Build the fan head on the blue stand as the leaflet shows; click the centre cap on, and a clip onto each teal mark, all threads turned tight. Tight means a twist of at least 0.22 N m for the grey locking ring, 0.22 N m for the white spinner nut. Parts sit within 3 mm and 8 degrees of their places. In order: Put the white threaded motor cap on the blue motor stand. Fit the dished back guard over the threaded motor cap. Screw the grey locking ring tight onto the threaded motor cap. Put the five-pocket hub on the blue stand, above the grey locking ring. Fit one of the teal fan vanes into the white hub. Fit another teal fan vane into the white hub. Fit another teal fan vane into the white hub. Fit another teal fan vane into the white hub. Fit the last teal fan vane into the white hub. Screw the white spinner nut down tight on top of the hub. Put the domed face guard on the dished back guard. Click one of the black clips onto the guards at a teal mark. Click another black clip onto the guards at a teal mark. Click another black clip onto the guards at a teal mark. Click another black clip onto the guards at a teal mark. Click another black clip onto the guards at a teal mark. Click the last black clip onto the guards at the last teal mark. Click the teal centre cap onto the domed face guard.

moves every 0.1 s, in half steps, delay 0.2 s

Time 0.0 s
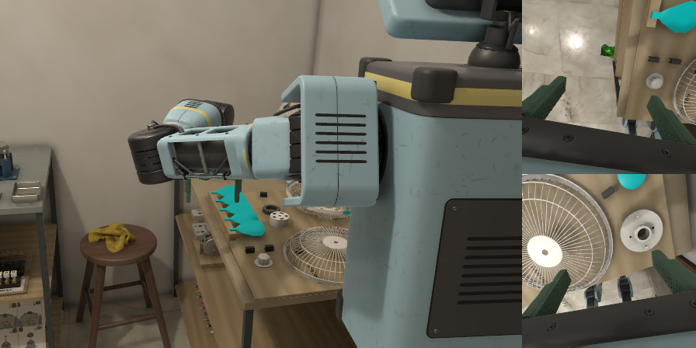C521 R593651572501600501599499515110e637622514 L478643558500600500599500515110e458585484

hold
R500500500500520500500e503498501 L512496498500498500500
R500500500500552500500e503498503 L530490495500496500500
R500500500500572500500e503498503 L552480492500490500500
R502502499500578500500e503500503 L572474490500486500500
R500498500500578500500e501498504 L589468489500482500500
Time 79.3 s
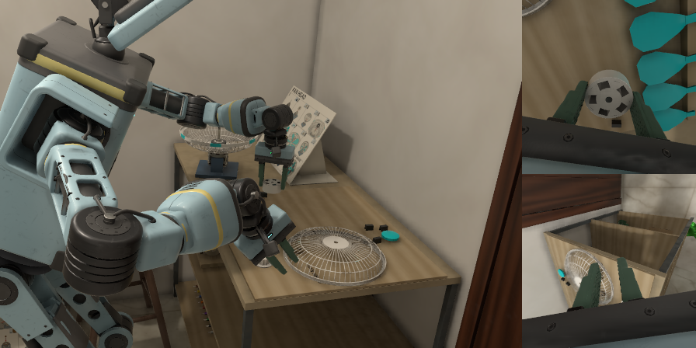C521 R524645493553579529433561457023e451595413 L513656635501600500403500523057e449616672

L442452594
L444452595
L444452595
L442454594498502501500
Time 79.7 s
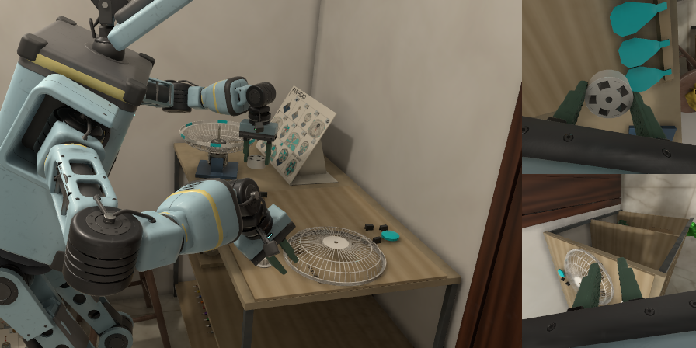C521 R524645493553579529433561457023e451595413 L502647654500600500403500523057e433608685

L440462597
L441470598
L440480601
L440488603
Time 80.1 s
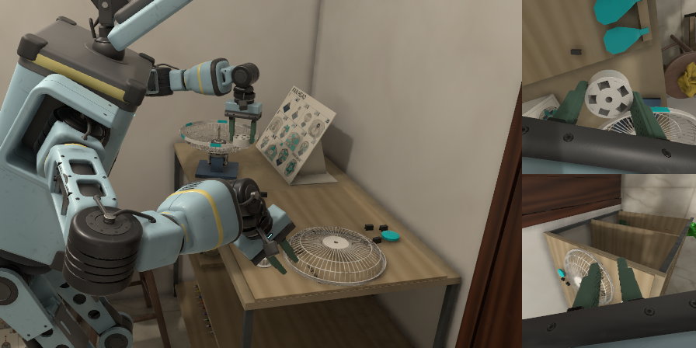C521 R524645493553579529433561457023e451595413 L487638678500600499403501524057e415597693

L440494603
L439498599
L446500588
L458500572
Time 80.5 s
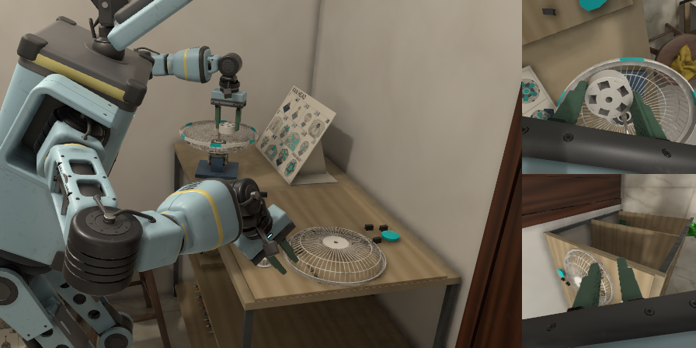C521 R524645493553579529433561457023e451595413 L474637699500600499403500524057e398585696

L471500549
L482498529
L492500513
L497500505
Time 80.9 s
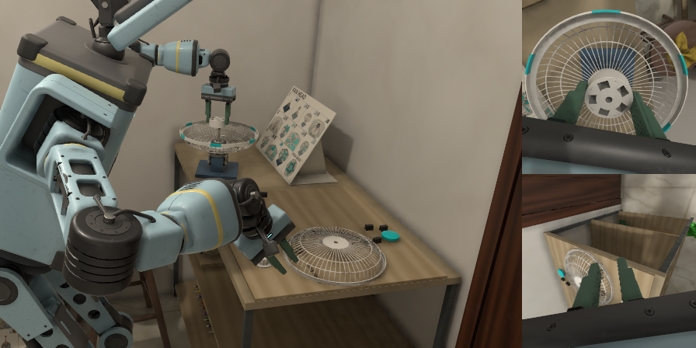C521 R524645493553579529433561457023e451595413 L468637709500600500403500524057e392579696

L500500500
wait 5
L502500499
hold
hold
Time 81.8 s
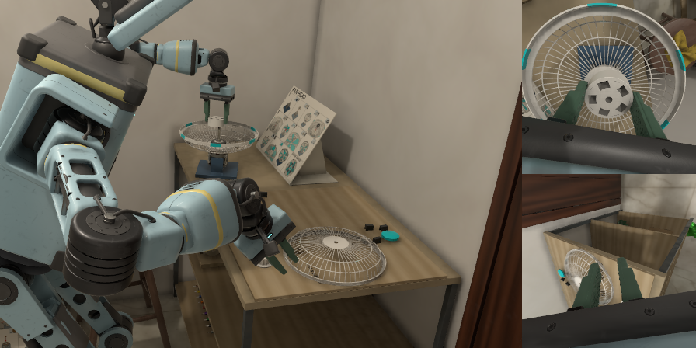C521 R524645493553579529433561457023e451595413 L468637709500600500403500524057e392579696

hold
L504502513
L507504527
L508506533501500502500
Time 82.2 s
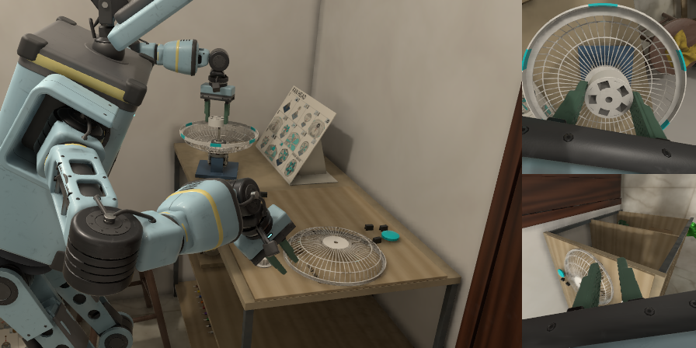C521 R524645493553579529433561457023e451595413 L468637710500600500403500524057e392580696

L506506534
L507508527
L504510520
L503510510
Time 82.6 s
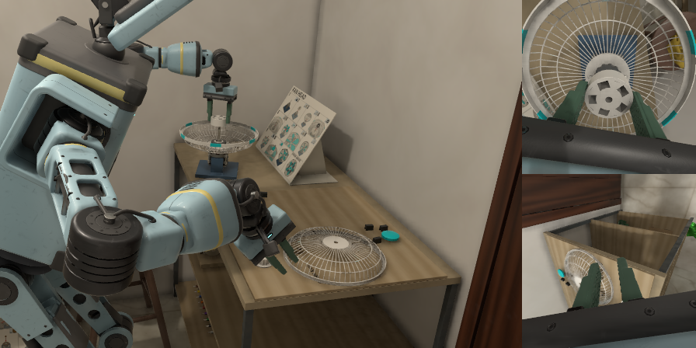C521 R524645493553579529433561457023e451595413 L470638717499600500403499524057e396584696

L501508504
L500508500
L498510501
L500510500
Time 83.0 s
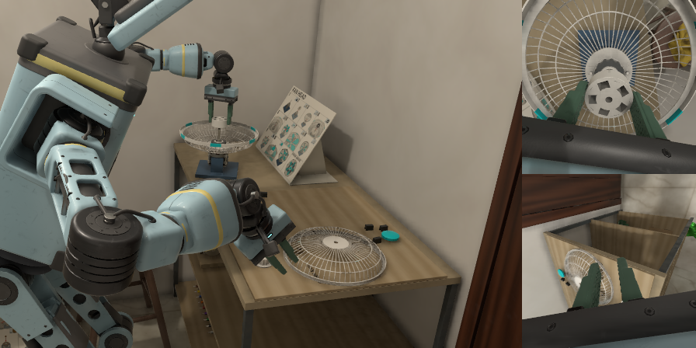C521 R524645493553579529433561457023e451595413 L470640718499600500403499524057e397585696

L500514500
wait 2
L500510500
L500508500
hold
L499506503
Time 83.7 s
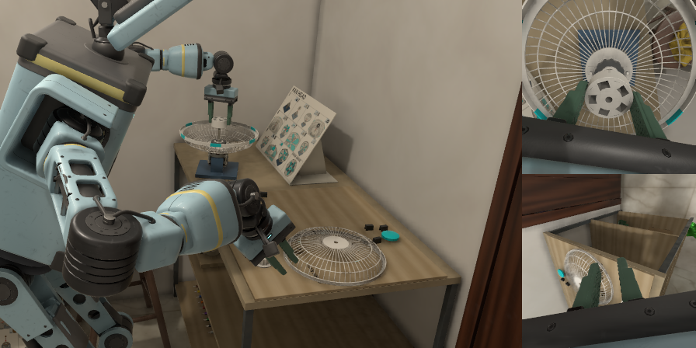C521 R524645493553579529433561457023e451595413 L470640718499600500403499524057e397585696

hold
L498506501
hold
hold
L499498498
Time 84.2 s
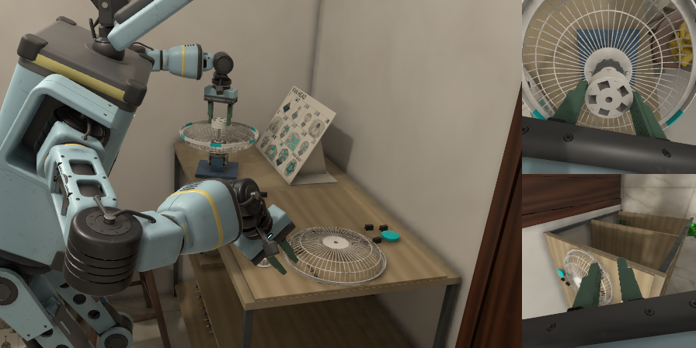C521 R524645493553579529433561457023e451595413 L470641719499600500403499524057e397585696

hold
L501500497
hold
L503500497
hold
L504500499
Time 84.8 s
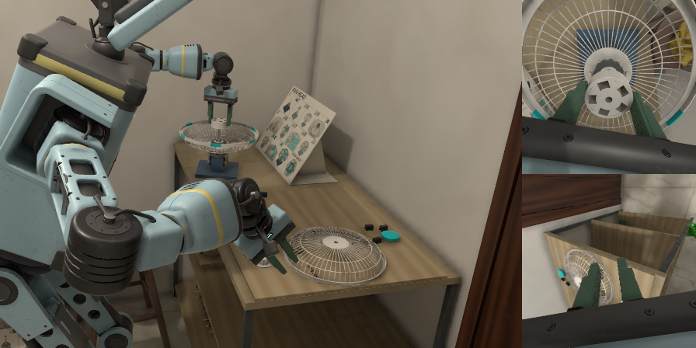C521 R524645493553579529433561457023e451595413 L470641719499600501403499524057e397585696

hold
L502500499
hold
L500500500
hold
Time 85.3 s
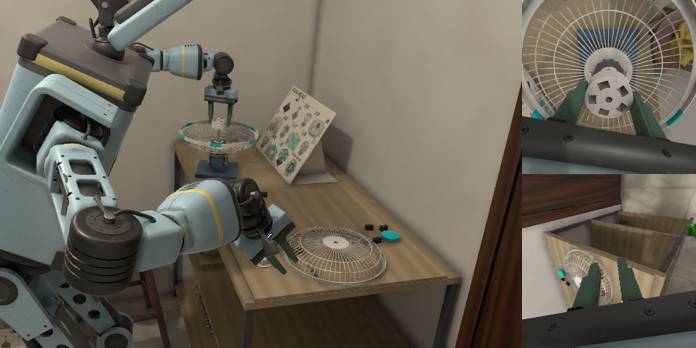C521 R524645493553579529433561457023e451595413 L470641719499600500403499524057e397585696

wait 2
L501502497
hold
L499504498
L500506500
hold
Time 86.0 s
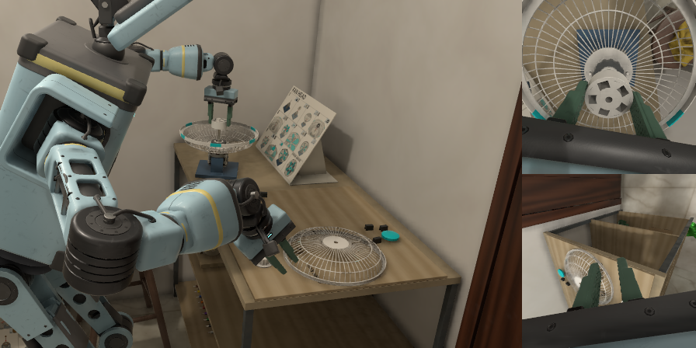C521 R524645493553579529433561457023e451595413 L470642719499600500403499524057e397585696

hold
hold
L499518498
L500536500
L502544499
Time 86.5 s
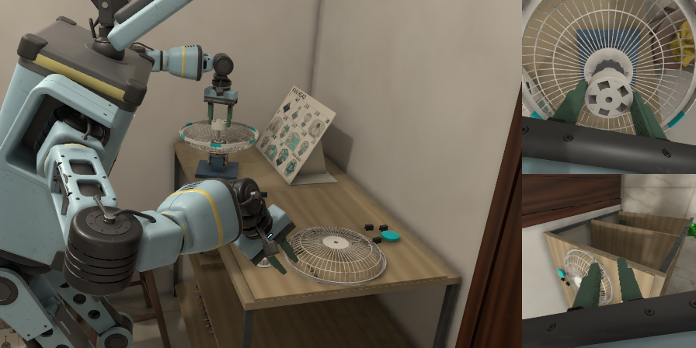C521 R524645493553579529433561457023e451595413 L470643719499600500403499524057e397585696

L502540499
L502528499
L502518499500500500517
hold
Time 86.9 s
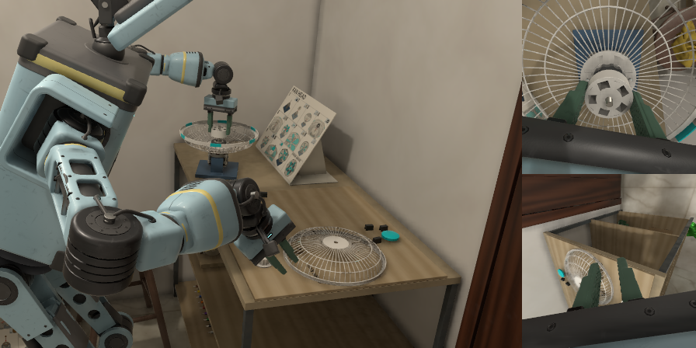C521 R524645493553579529433561457023e451595413 L470651719499600500403499524057e397587696

hold
hold
L498500501
hold
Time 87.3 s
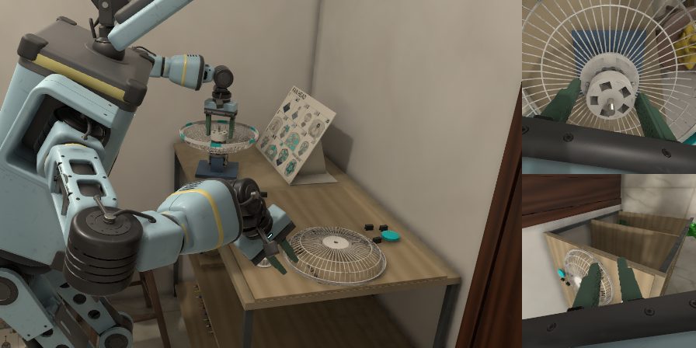C521 R524645493553579529433561457023e451595413 L470653718499600500403499524074e398587696

hold
hold
L500476500
L500452500
L499444496500496500500
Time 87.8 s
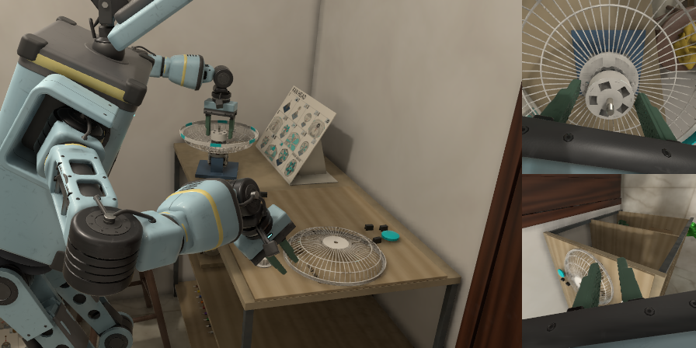C521 R524645493553579529433561457023e451595413 L470649719499600500403499524074e397587696

L500450487500490500460
L500460466500478500460
L501472443500464500460
L501484418500448500468
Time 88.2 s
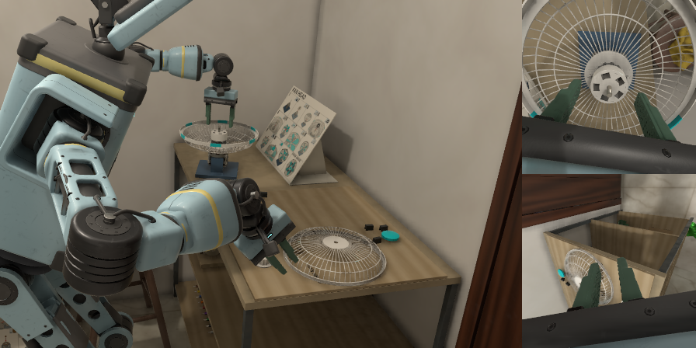C521 R524645493553579529433561457023e451595413 L470639713499600500401499511051e396583696

L500492401500434500500
L500496399500426500500
L501500403500424500500
L501504405498424501500
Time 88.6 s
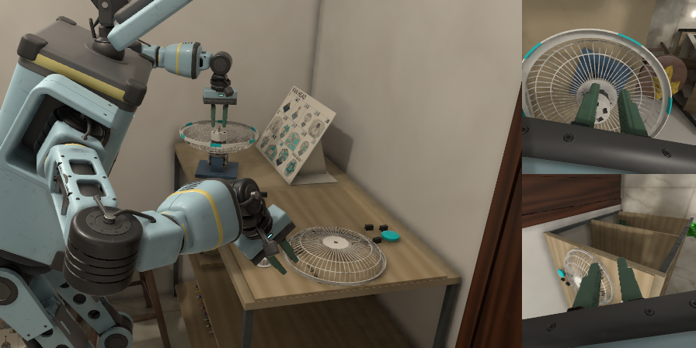C521 R524645493553579529433561457023e451595413 L471638695500600501405500469026e393581696

L503510409498424501500
L502518413500424500500
L502528420500428500500
L502538426499430498500e525524500
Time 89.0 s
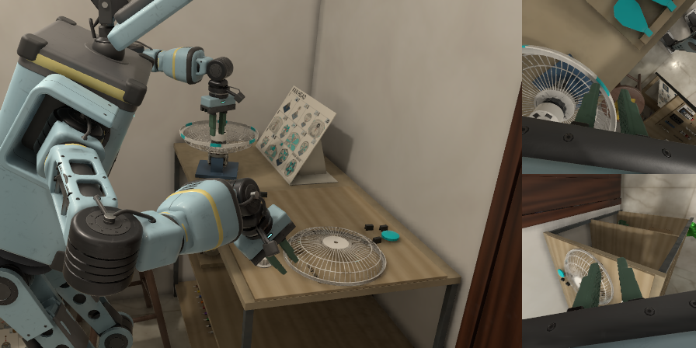C521 R524645493553579529433561457023e451595413 L471640673500600501442500418026e397585696

L502550434499432498500e527526498
L502562439499430498500
L500580441498426501500
L500588448498430501500
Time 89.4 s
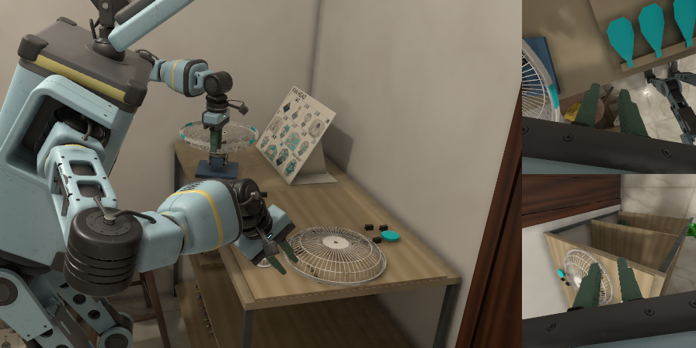C521 R524645493553579529433561457023e451595413 L471653658500600500491500400026e403592696

L501584462500444500500
L501570477500460500500
L501548489500478500500
L499526498
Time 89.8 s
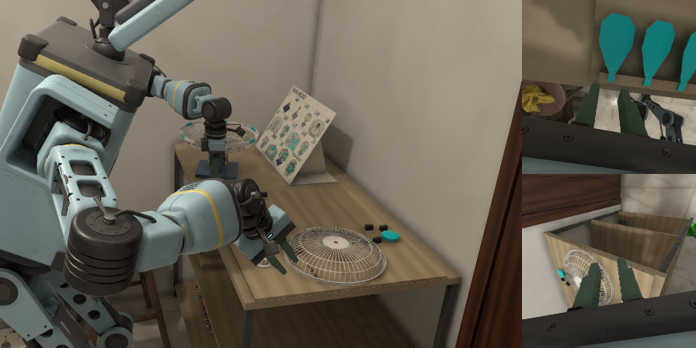C521 R524645493553579529433561457023e451595413 L471668651500600500526500404026e408602694

L498510501
L500502500
hold
hold
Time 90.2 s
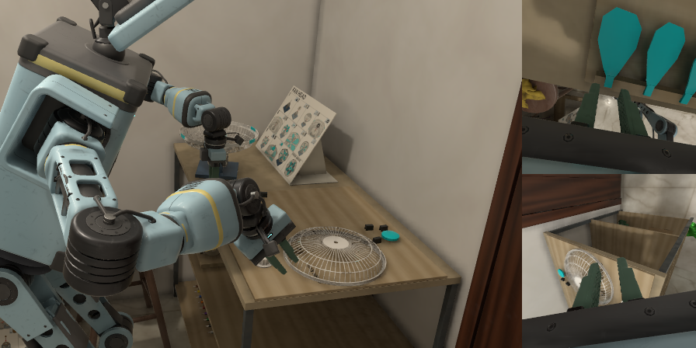C521 R524645493553579529433561457023e451595413 L471672651500600500529500404026e408603693

L501514502
L501530504
L501534502
L500530500
L500522500
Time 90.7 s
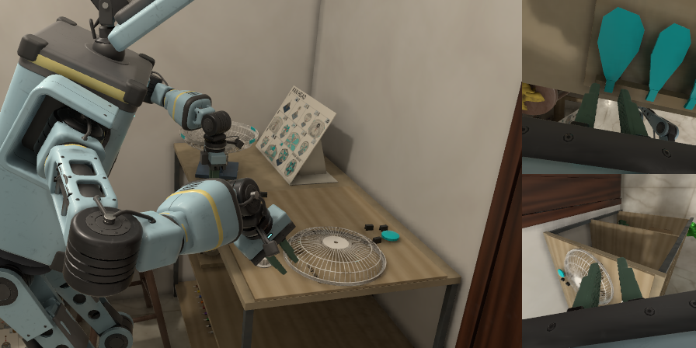C521 R524645493553579529433561457023e451595413 L472677651500600500529500404026e409605693

L500512500
L500506500
hold
L500506500500500500474
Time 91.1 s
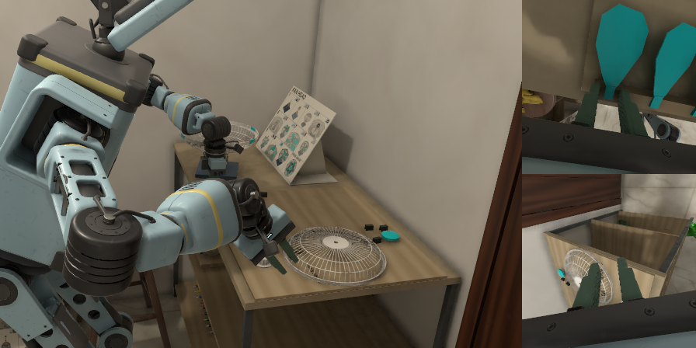C521 R523645493553579529433561457023e451595413 L472679651500600500529500404026e409607692

hold
hold
hold
hold
hold
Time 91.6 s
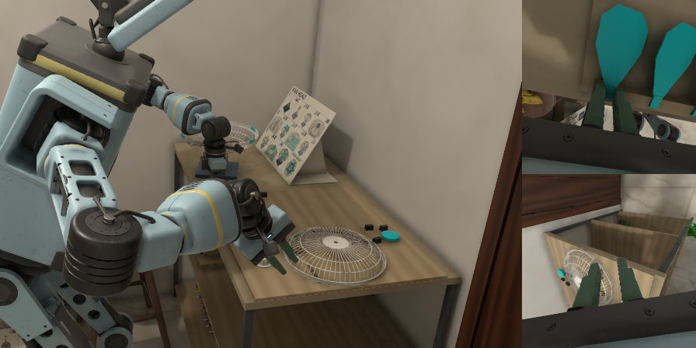C521 R523645493553579529433561457023e451595413 L472679651500600500529500404012e409607692

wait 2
L500498500
L500490500
L500476500
L500468500
L500460500
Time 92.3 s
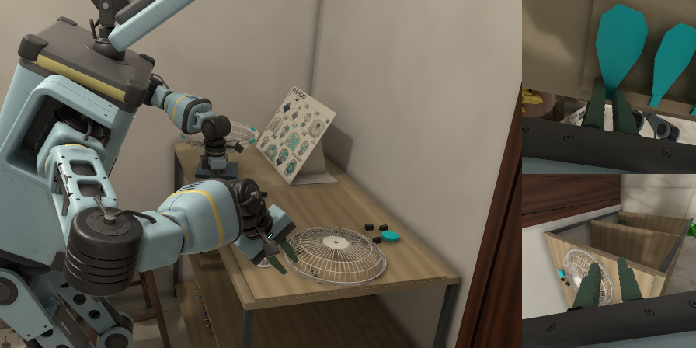C521 R524645493553579529433561457023e451595413 L472677651500600500529500404011e408606693

L500452500500502500500
L499450504
L501448508500502500500
L501436523500506500500
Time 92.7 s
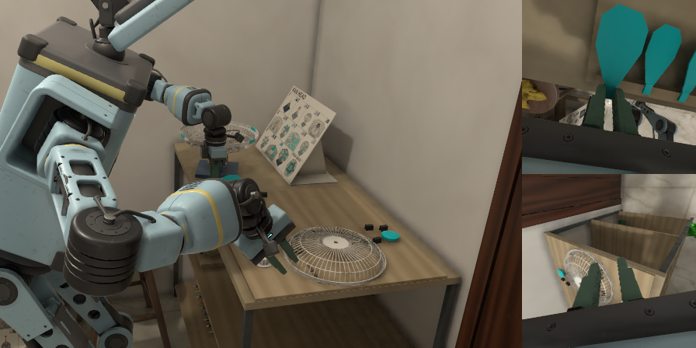C521 R524645493553579529433561457023e451595413 L472667652500600500528500404011e408602694

L502422539500508500500
L504418547498510501500
L504422551499510503500
L504434553501510502500
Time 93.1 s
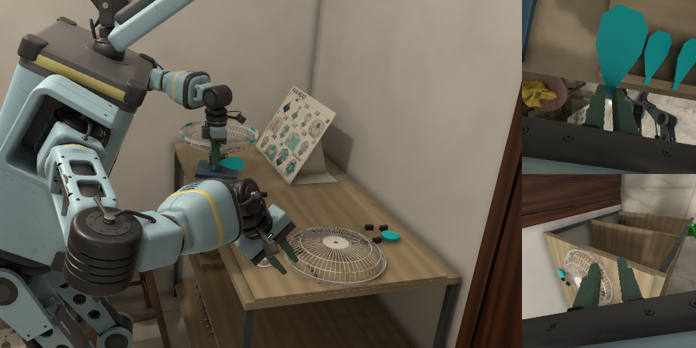C521 R524645493553579529433561457023e451595413 L472651659501600500523500403011e404593695

L505446557500510500500
L505460561500508500500
L504468566500508500500
L505480570502510499500
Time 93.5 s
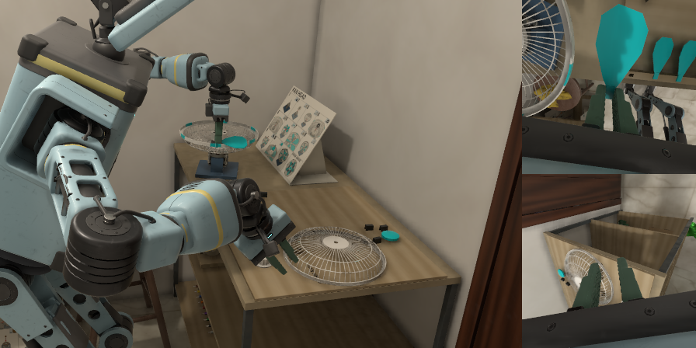C521 R524645493553579529433561457023e451595413 L473639672500600499516499401011e400587696

L506486578502510499500
L506494592500512500500
L508498604500512500500
L509500608500512500500
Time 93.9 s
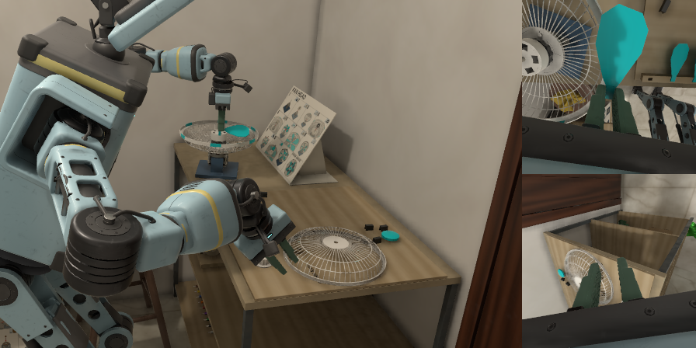C521 R524645493553579529433561457023e451595413 L474635692500600499507499400011e397585696

L509502608502512499500
L507504596502510499500
L507508575502506499500
L504520547502504499500
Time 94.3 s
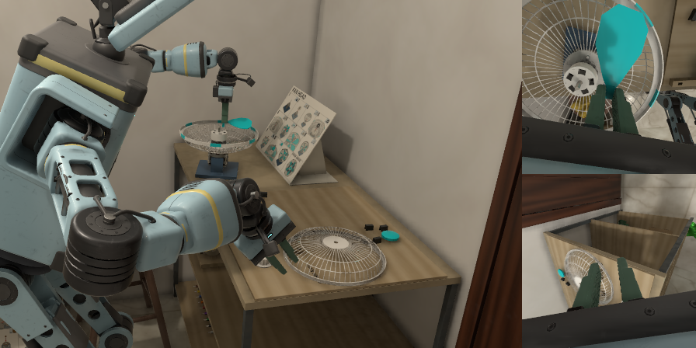C521 R524645493553579529433561457023e451595413 L476636714500600499499499400011e400587696

L503532522
L501532508
L501526502
L500514500
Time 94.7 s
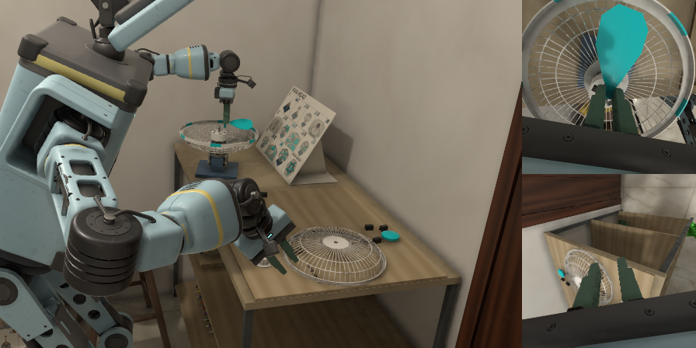C521 R524645493553579529433561457023e451595413 L476641719500600500497500400011e402590696

hold
hold
L501502497
L501504496
L501506497
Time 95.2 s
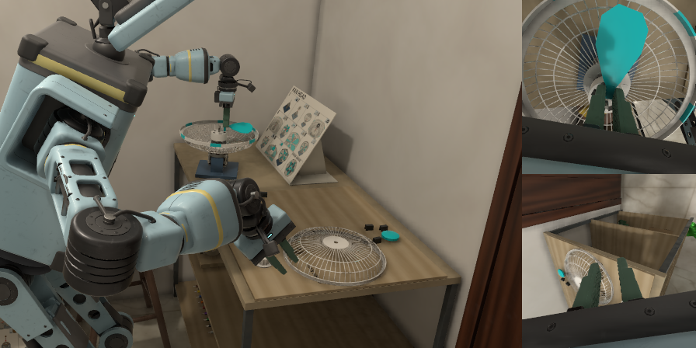C521 R524645493553579529433561457023e451595413 L476643719500600500497500400011e402590696

L500504500
L500508500
L500510500
L500508500
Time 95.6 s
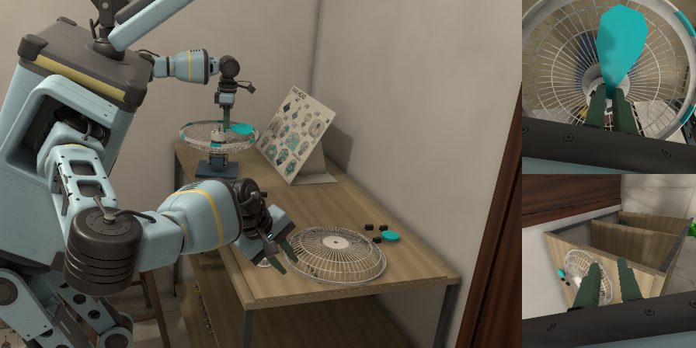C521 R524645493553579529433561457023e451595413 L476644718500600500497500400011e402590696

hold
hold
hold
L500508500
L500516500
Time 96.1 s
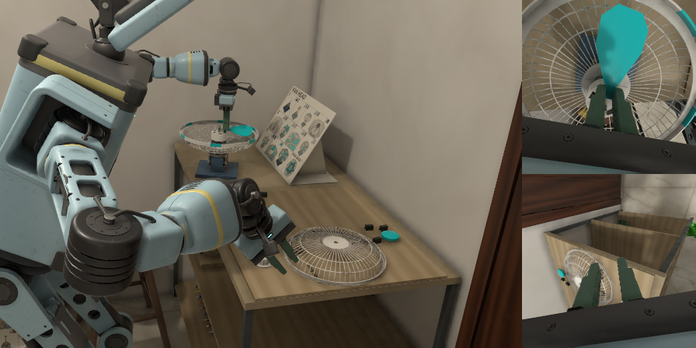C521 R524645493553579529433561457023e451595413 L476645718500600500497500400011e402590696

L502518499
L502512499500500500510
L501506497500500500507
hold
